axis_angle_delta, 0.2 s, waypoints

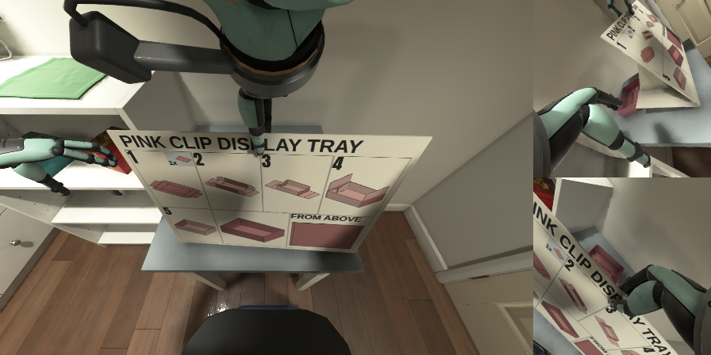R 379 11 1104, -10 -1 -99, 99 1 -10, 0, tips 13 35 104, 18 46 105, 4 45 105. L 405 341 1001, 15 -21 -97, -55 80 -26, 81, tips 13 10 103, 18 -88 105, 4 -89 106. Base. Head 0 39. Camera 198 2 1267, 61 0 -79, 0 -100 0

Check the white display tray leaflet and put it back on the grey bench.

right position: 0.0 1.6 -0.7; rotation: 0.94 -0.32 0.13 0.5; thumb: 0.1 1.3 -0.5; index: -0.1 -0.9 -0.4; middle: 0.0 -0.6 -0.3
left position: -0.1 0.5 0.1; rotation: 0.02 0.79 0.61 0.5; thumb: 0.0 0.1 0.0; index: 0.0 -0.1 0.0; middle: 0.0 -0.1 0.0
base: 0.0 0.0 0.0
